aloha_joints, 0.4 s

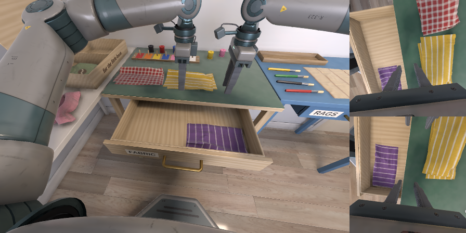R joints 112 33 -99 101 -71 90 -24, 587 -152 873, -1 0 -100, 100 0 -1, 42. L joints 105 19 -88 94 105 -96 -15, 589 34 874, -1 0 -100, 100 0 -1, 44. Torso joints 471. Base. Camera 132 9 1192, 64 8 -76, 12 -99 0
[1.827, 0.337, -1.536, 1.636, 1.827, -1.672, -0.254, 0.34, 1.962, 0.580, -1.731, 1.761, -1.238, 1.568, -0.414, 0.33, 0.471, 0.000, 0.000, 0.000]

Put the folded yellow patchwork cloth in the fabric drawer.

[1.816, 0.306, -1.565, 1.350, 1.782, -1.696, -0.512, 0.34, 1.917, 0.424, -1.734, 1.429, -1.260, 1.596, -0.585, 0.36, 0.471, 0.000, 0.000, 0.000]
